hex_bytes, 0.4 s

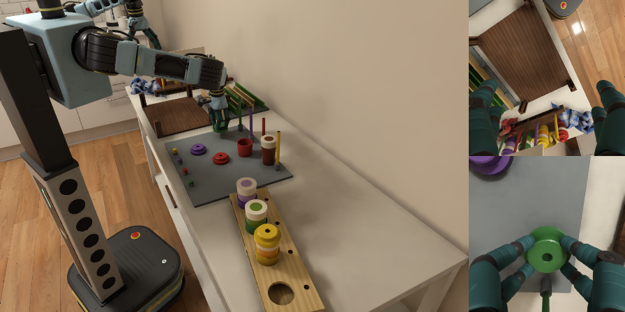R -91 638 1216, 0 100 0, -42 0 91, 27, tips 20 -21 130, 19 22 131, -19 24 131, -19 -23 131. L -410 360 1416, 0 100 5, -100 0 8, 112, tips 19 66 131, 19 -66 131, -19 -66 131, -19 66 131. Base. Camera 707, -3 55 83, 100 5 0

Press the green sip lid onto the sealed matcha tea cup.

8EC3DC6DB800800800E468008008008008008008008008008008008007FF800800800800800000800800800800800800800800800800800800800800800
